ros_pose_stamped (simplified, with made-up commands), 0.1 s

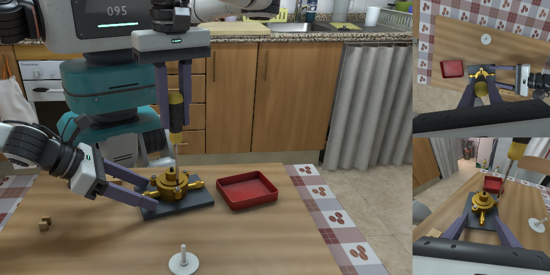R 415 -54 43, 13 79 -60, 99 -16 0, 76. L 464 0 225, 1 0 -100, -8 -100 0, 28. Base. Camera 1007 -244 484, -77 45 -45, 50 87 0
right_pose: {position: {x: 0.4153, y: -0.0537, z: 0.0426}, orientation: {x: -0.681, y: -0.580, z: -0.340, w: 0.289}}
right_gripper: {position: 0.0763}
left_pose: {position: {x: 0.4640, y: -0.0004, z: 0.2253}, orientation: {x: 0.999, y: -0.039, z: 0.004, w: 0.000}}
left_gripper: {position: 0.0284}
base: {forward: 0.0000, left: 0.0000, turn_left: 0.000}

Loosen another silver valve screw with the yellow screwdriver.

right_pose: {position: {x: 0.4136, y: -0.0559, z: 0.0337}, orientation: {x: -0.684, y: -0.584, z: -0.332, w: 0.284}}
left_pose: {position: {x: 0.4654, y: 0.0075, z: 0.2263}, orientation: {x: 0.973, y: -0.229, z: 0.004, w: 0.001}}
left_gripper: {position: 0.0000}
base: {forward: -0.0002, left: 0.0000, turn_left: 0.000}
